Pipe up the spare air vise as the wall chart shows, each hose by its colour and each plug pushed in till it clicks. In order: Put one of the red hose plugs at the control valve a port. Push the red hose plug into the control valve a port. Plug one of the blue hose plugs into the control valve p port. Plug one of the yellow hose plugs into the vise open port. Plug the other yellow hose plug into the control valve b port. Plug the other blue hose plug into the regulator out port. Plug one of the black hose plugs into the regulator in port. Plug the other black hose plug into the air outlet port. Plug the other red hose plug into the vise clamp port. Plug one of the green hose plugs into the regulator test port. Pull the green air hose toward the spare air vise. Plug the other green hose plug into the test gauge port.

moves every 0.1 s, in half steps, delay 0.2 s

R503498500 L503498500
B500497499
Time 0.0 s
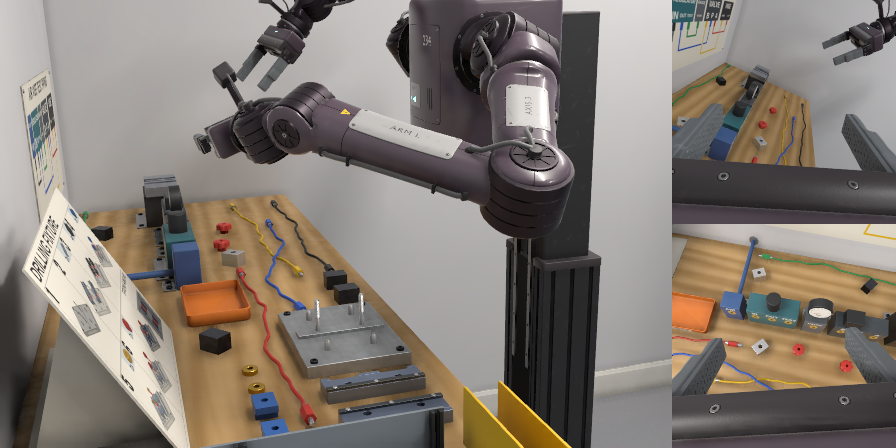C515 R451533656436573476453489588110e568482696 L456540551469507595589467532110e550548460

B500491495
B499482489
B498472484
B498463479
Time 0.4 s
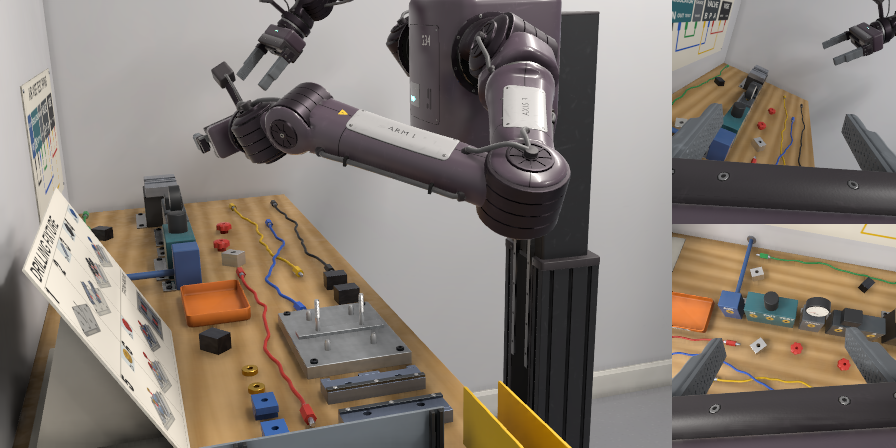C515 R451532658436573477454488588110e569482698 L455540554469507595589467531110e549548461

B497456475
B496450471
B496445469
B496441467
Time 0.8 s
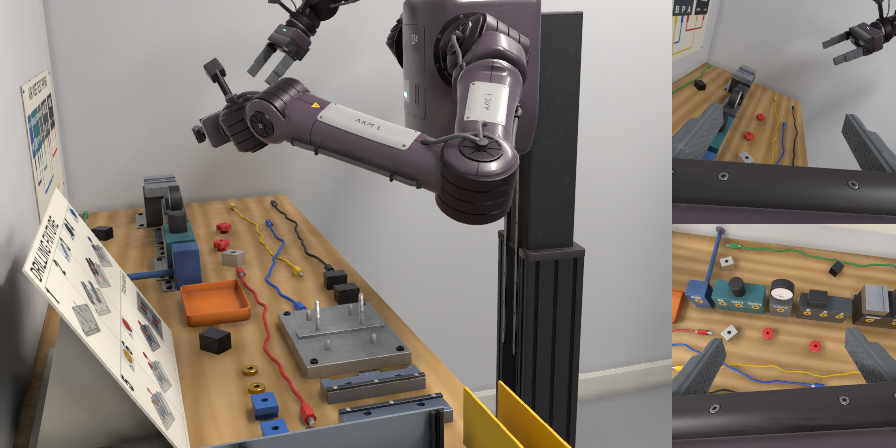C515 R454533684435573481460489591110e574482713 L451540579476507597591467525110e539549478

B496439466
B495438465
B495439465
B496441466
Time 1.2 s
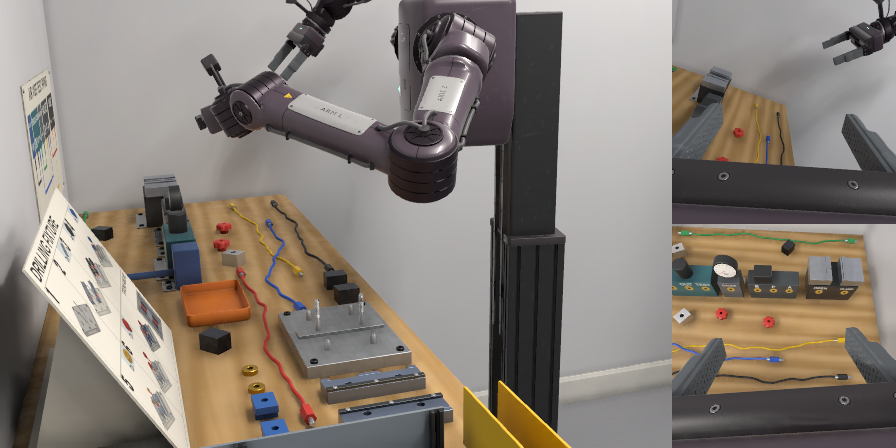C515 R462533721433573487470489595110e583482737 L448540617486507599593467516110e526548506

B496446469
B496450472
B497456475
B498463479
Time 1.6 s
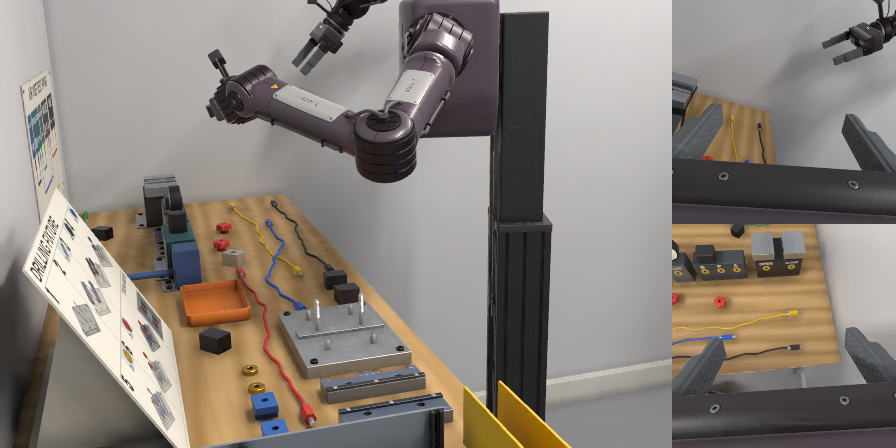C515 R473533757432573494479489597110e596482760 L449540655496507600594467506110e515548537

B499472483
B499481489
B499490494
hold
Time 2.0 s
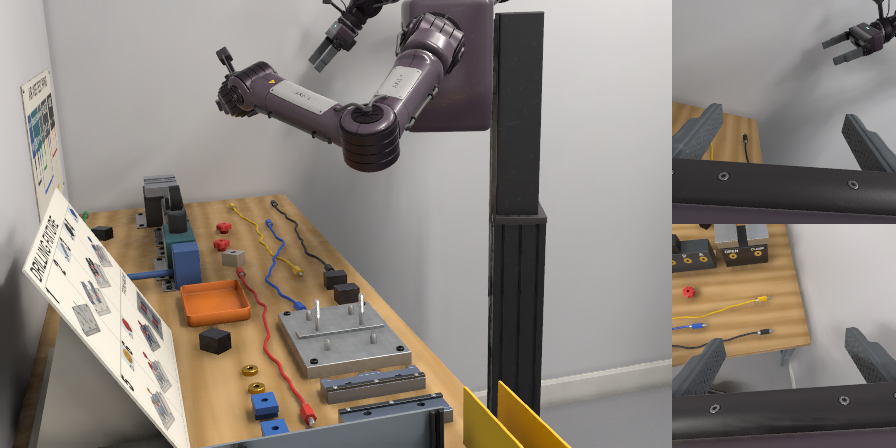C515 R482533777432573498485489598110e605482774 L451540677502507600594467500110e510548557

hold
hold
hold
hold
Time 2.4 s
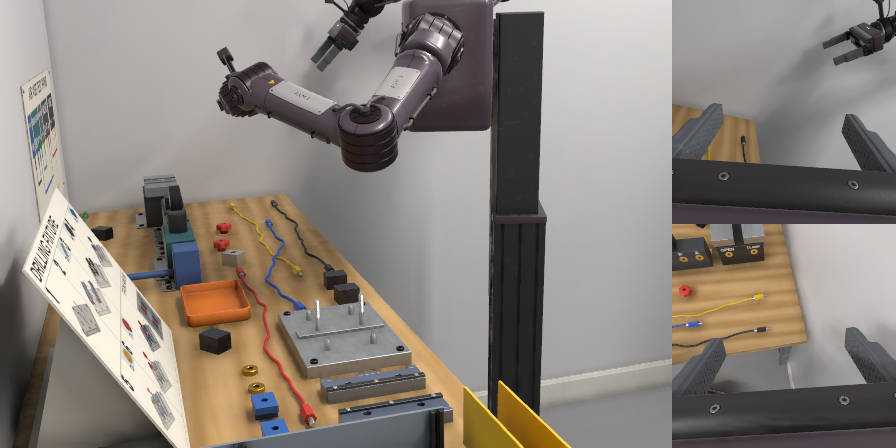C515 R483533777432573499486489598110e607482776 L451540677503507600594467500110e509548560

hold
hold
hold
hold
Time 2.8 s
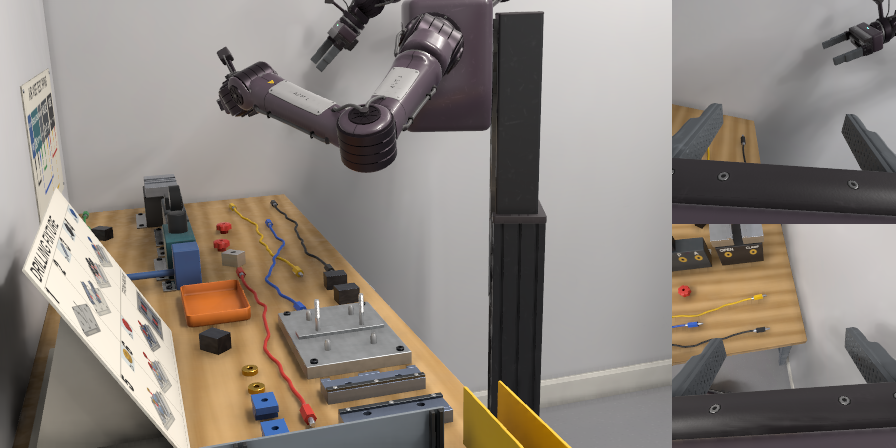C515 R483533778432573499486489598110e607482776 L451540678503507600594467500110e509548560

L479518493499500501460
L459542485496500501460
L463560461489498506460
L475572434480496509500
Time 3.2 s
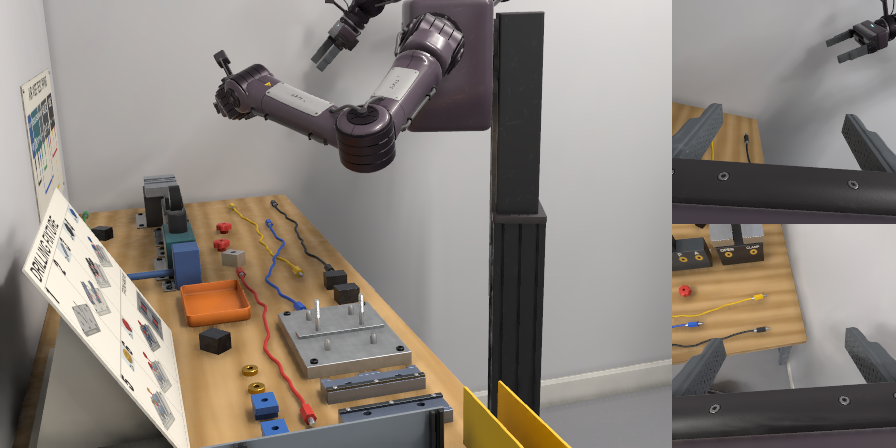C515 R483533778432573499486489598110e607482776 L448543677502508600595467500110e508549560

L488576418476494510500
L496576412475494512460
L502576412473494510460
L503576414470494510468
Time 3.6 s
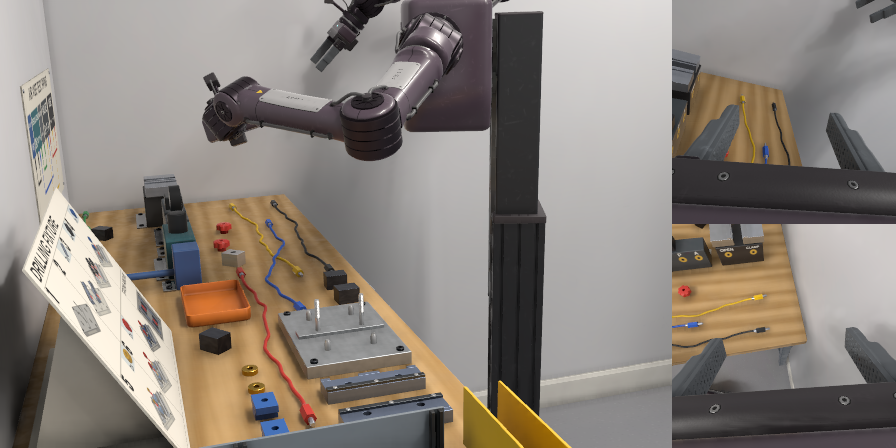C515 R483533778432573499486489598110e607482776 L443559663498522597596474508073e511543556

L504576412470494510500
L506574411469496509500
L507574412469496509500
L509574414469494509500
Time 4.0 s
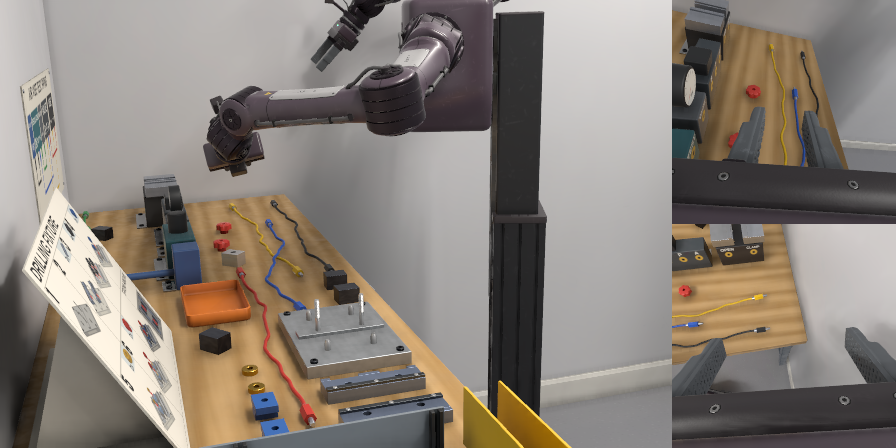C515 R483533778432573499486489598110e607482776 L443576643492542590597484517034e519533549

L510576412470494507500
L510576415473494507500
L510576421476496505500
L512574431480496503500
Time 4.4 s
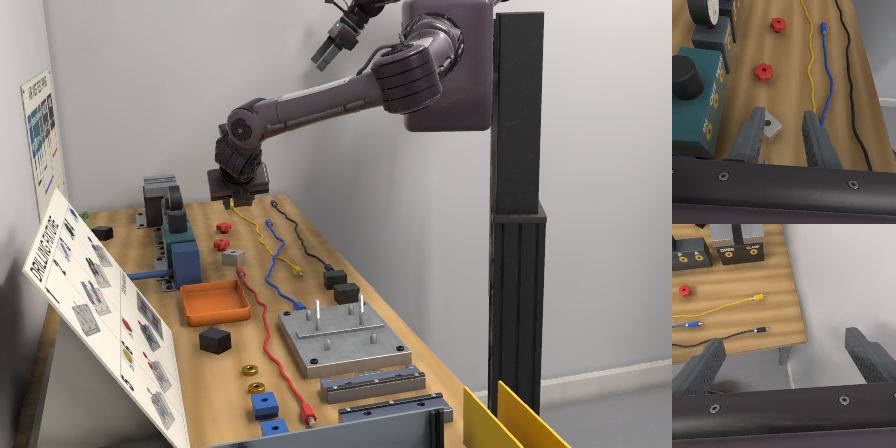C515 R483533778432573499486489598110e607482776 L445592624485561578597495523034e524524546

L509566450489498503500
L507554470
L503530489497500500500
hold
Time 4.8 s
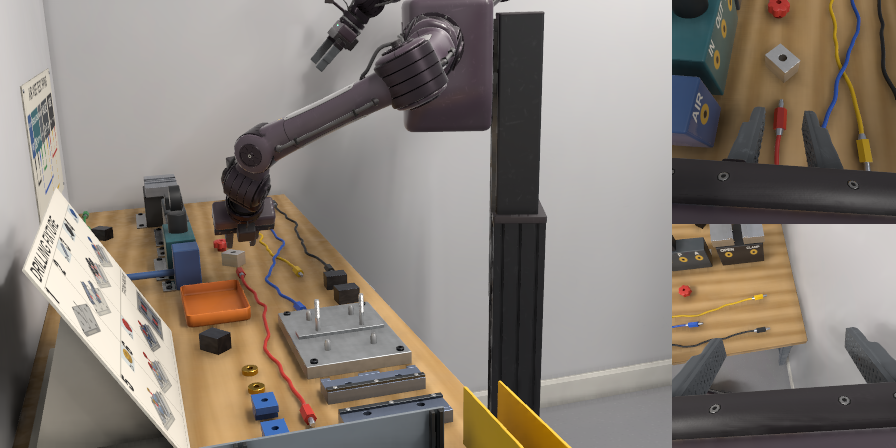C515 R483533778432573499486489598110e607482776 L447608611482569570597500525034e526522546

hold
hold
L503498500
L503498500
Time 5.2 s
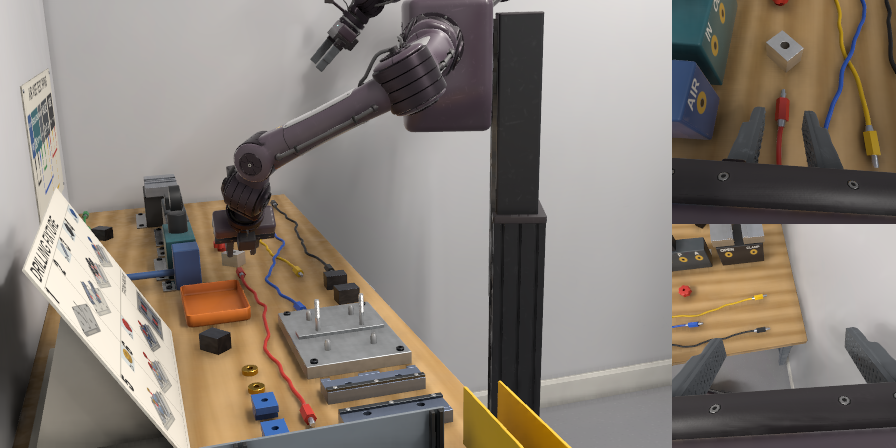C515 R483533778432573499486489598110e607482776 L447610610482570570597500525034e525524546

L506498500
hold
L503498500
hold
hold
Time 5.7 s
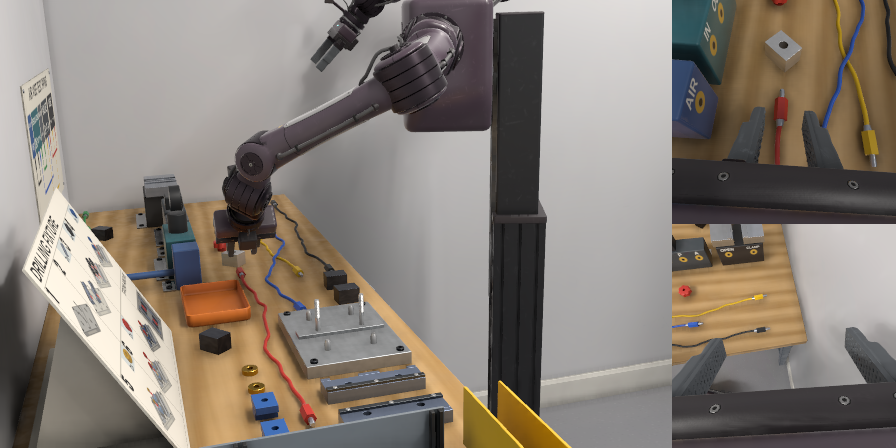C515 R483533778432573499486489598110e607482776 L447610610482570570597500525034e526524546

L495526517501498501500
L489554531501496501500
L491560533
L493548524
L499526513
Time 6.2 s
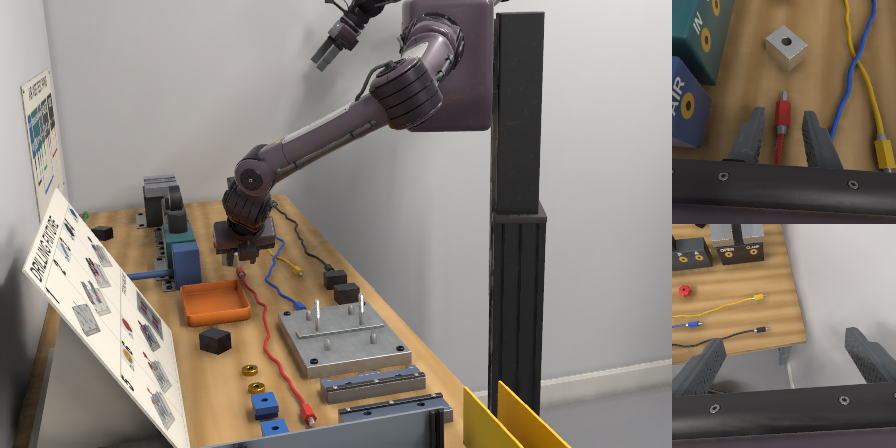C515 R483533778432573499486489598110e607482776 L446618614481569570596500527034e524530547

L501506504
hold
L503498500500500500466
hold
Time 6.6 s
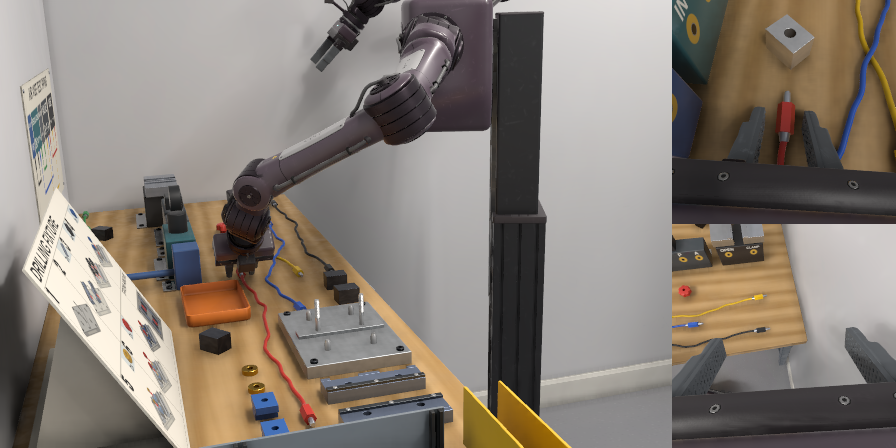C515 R483533778432573499486489598110e607482776 L445623616481569570596500527034e522536549

hold
hold
L501498501
hold
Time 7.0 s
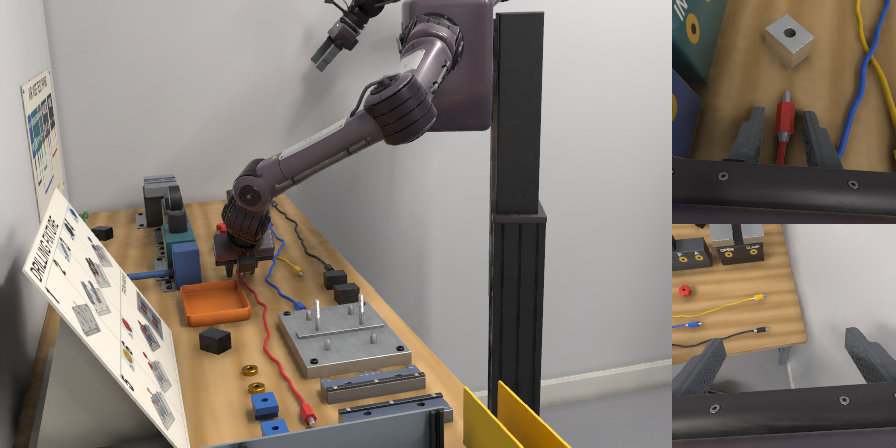C515 R483533778432573499486489598110e607482776 L445623616481569570596500527031e522536549

hold
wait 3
L503466506
L502434516
L499418535
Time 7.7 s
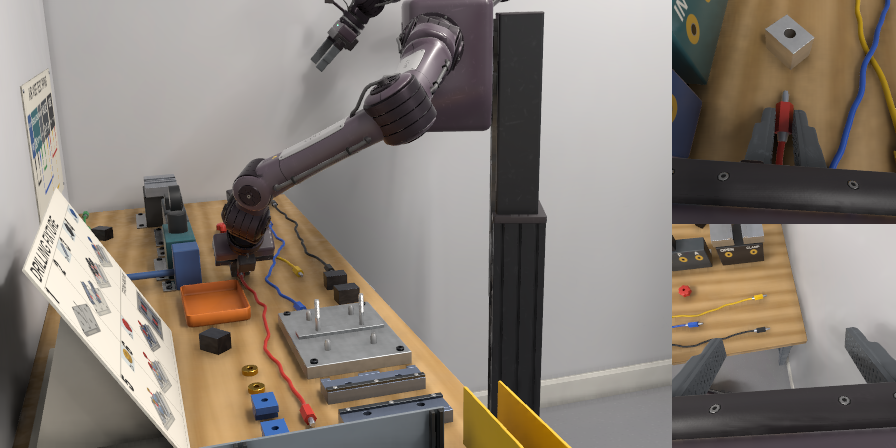C515 R483533778432573499486489598110e607482776 L445623616481569570596500527015e522536549

L498420559500496500500
L494436578500482500500
L490454591500468500500
L490472591500464500500
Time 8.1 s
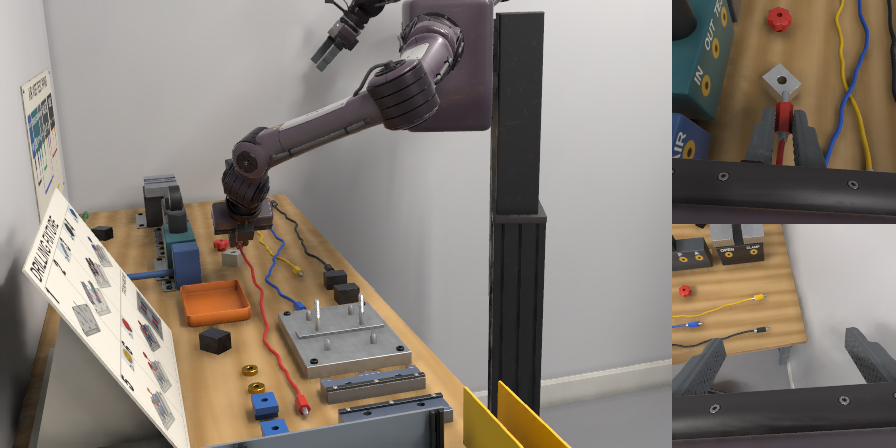C515 R483533778432573499486489598110e607482776 L444607624480569569596500528015e523530548

L489482586501462501500
L490492582501462501500
L491496578500462500500
L490498574500462500500
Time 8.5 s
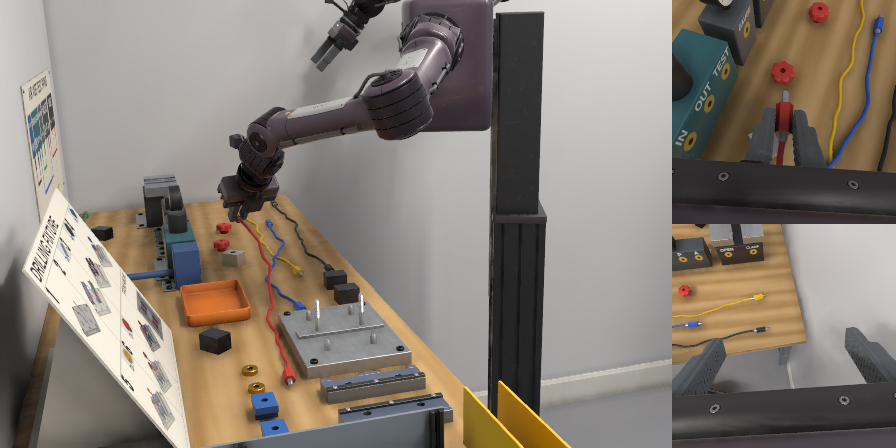C515 R483533778432573499486489598110e607482776 L441601643463569562586500552015e520536550

L488498572499462501500
L488498569499462501500
L485496567500462500500
L484496565500462500500
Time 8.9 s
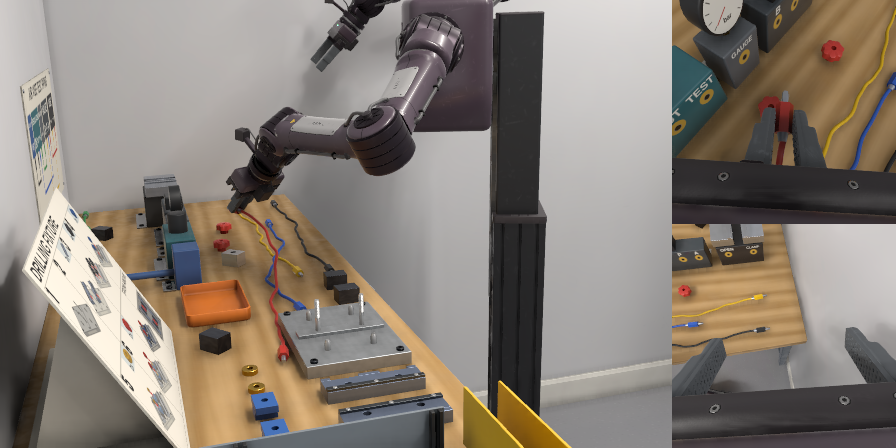C515 R483533778432573499486489598110e607482776 L438600660447569549567500574015e513552559

L485496567499462501500
L485496564500462500500
L481496563500462500500
L478496563500462500500
